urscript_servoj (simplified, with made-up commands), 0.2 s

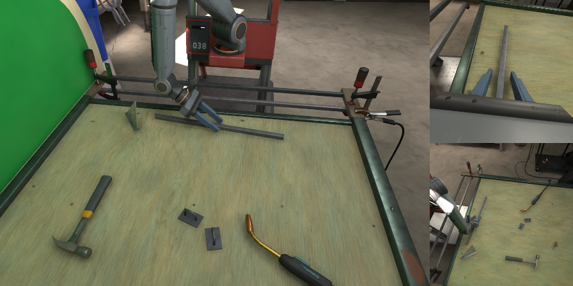R joints 34 38 135 58 55 8, 502 -3 19, 9 78 -62, 99 -12 0, 52. Torso joints 217. Camera 1440 112 793, -73 -10 -68, -14 99 0
servoj([0.5961, 0.6708, 2.3493, 1.0106, 0.9651, 0.1338])
rq_move(151)
set_torso([0.217])

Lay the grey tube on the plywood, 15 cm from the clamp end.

servoj([0.5945, 0.6721, 2.3460, 1.0054, 0.9668, 0.1355])
rq_move(231)
